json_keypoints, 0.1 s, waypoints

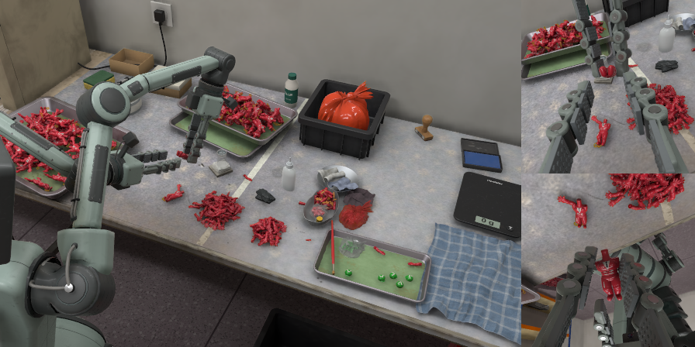R 567 -287 160, -37 26 -89, -81 -56 18, 27. L 503 -245 182, 79 -48 -38, -52 -85 -1, 36. Camera -468 -597 979, 76 10 -64, 14 -99 1
{"right": {"points": [612.3, -318.4, 267.3, 586.3, -274.5, 156.2, 548.5, -300.5, 164.6]}, "left": {"points": [408.8, -187.0, 227.9, 488.5, -268.9, 182.0, 518.1, -220.9, 182.3]}}

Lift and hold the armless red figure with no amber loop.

{"right": {"points": [610.5, -318.5, 269.1, 574.6, -282.8, 159.8, 558.3, -293.9, 163.4]}, "left": {"points": [425.1, -195.0, 218.5, 504.9, -276.7, 172.0, 534.3, -228.7, 172.3]}}
